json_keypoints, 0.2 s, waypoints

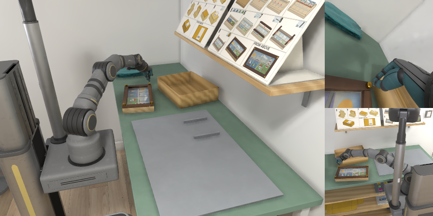R 437 574 78, 15 15 -98, 67 71 21, 0, tips 11 35 104, 15 41 105, 6 37 54. Base. Camera 183 -889 631, 20 87 -45, 97 -24 -3
{"arm": {"points": [419.1, 556.5, 195.7, 429.8, 566.9, 76.2, 443.2, 581.2, 80.4], "thumb": [11.2, 34.9, 103.8], "index": [15.3, 40.8, 104.8], "middle": [5.6, 37.4, 53.9]}, "base": [0.0, 0.0, 0.000]}

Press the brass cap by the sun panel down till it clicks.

{"arm": {"points": [419.0, 555.1, 252.3, 428.7, 564.8, 132.6, 444.1, 581.1, 137.3], "thumb": [13.3, 21.9, 104.3], "index": [13.8, 54.9, 105.3], "middle": [5.6, 36.4, 58.4]}, "base": [0.0, -0.1, 0.000]}
